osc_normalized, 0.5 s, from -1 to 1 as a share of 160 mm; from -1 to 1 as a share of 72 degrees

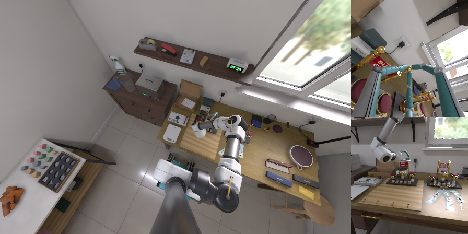R 663 -151 224, 92 -33 -19, -21 -85 49, 13, tips 0 -13 199, 10 6 199, -11 6 200. Base. Camera 34 20 1259, 39 16 -91, 38 -92 0

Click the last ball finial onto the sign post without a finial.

[-0.007, 0.005, -0.034, 0.000, 0.000, 0.000, 0.99, 0.000, 0.000, 0.000, 0.007, -0.004, 0.003, 0.010, 0.003, -0.005, 0.000, 0.000, 0.000]
